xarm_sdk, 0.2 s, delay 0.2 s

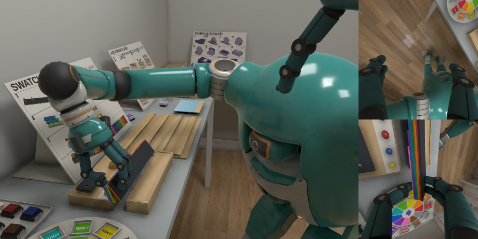R 513 -106 89, -27 28 -92, -64 66 39, 18, tips 0 -17 144, 12 18 146, -12 18 146. L 375 250 345, 0 0 -100, 0 -100 0, 126, tips 0 75 145, 12 -74 147, -12 -74 147. Base. Camera 687 393 431, -52 -77 -36, -83 56 0
right.set_servo_cartesian([513.4, -106.3, 89.3, 156.8, 0.2, -135.6])
right.set_gripper_position(123)
right.move_thumb(0.0, -17.1, 144.2)
right.move_index(11.5, 18.1, 146.1)
right.move_middle(-11.5, 18.4, 146.1)
left.set_servo_cartesian([375.4, 250.0, 345.4, 179.9, -0.1, 0.0])
left.set_gripper_position(850)
left.move_thumb(0.0, 75.1, 145.4)
left.move_index(11.5, -74.1, 146.5)
left.move_middle(-11.5, -74.1, 146.5)
base.move(0.0, 0.0, 0.0)

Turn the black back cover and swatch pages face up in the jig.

right.set_servo_cartesian([507.3, -98.7, 93.7, 174.4, -0.3, -136.1])
right.set_gripper_position(24)
right.move_thumb(0.0, 9.1, 130.4)
right.move_index(11.5, -3.9, 136.1)
right.move_middle(-11.5, -5.5, 135.3)
left.set_servo_cartesian([375.3, 249.9, 345.7, 180.0, -0.1, 0.0])
base.move(0.1, 0.1, 0.0)
